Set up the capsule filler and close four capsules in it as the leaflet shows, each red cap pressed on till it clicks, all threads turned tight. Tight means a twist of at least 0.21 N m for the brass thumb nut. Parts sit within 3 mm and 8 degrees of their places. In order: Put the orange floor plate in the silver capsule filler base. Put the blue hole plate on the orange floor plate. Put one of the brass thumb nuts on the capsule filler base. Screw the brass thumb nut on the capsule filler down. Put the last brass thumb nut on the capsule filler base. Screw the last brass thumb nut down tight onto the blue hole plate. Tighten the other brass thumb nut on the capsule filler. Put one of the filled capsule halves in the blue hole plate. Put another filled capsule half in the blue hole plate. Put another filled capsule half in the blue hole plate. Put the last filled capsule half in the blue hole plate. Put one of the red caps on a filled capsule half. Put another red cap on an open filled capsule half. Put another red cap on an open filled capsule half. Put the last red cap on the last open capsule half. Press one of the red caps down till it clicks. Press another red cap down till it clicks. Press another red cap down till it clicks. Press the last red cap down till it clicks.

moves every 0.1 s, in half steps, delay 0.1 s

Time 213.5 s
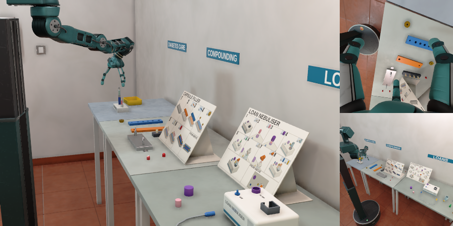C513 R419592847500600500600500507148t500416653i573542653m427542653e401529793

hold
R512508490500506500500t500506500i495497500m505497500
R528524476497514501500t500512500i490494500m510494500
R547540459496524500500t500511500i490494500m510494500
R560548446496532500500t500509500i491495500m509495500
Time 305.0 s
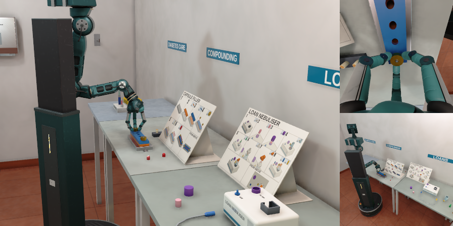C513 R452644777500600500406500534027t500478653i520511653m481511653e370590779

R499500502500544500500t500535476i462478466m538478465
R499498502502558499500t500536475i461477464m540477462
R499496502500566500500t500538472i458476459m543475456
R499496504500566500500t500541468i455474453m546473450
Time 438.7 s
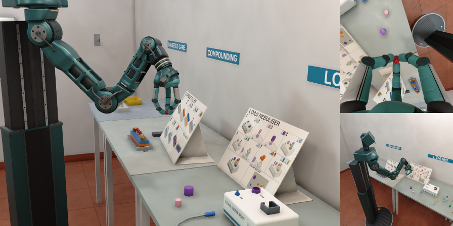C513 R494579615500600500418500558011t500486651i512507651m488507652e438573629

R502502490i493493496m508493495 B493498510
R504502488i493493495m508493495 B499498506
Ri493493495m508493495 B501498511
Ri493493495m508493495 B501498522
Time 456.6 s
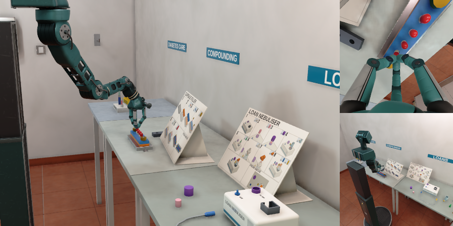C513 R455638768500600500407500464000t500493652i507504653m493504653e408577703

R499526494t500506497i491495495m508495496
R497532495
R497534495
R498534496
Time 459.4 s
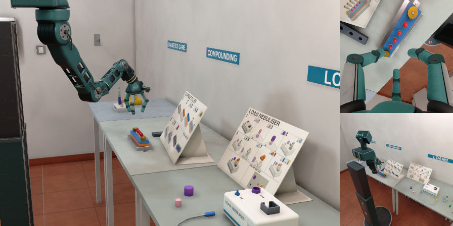C513 R453615761500600500407500464060t500462653i533519652m467519653e408579700

hold
hold
hold
hold
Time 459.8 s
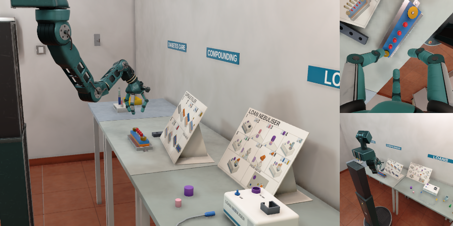C513 R453615761500600500407500464060t500462653i533519652m467519653e408579700

done
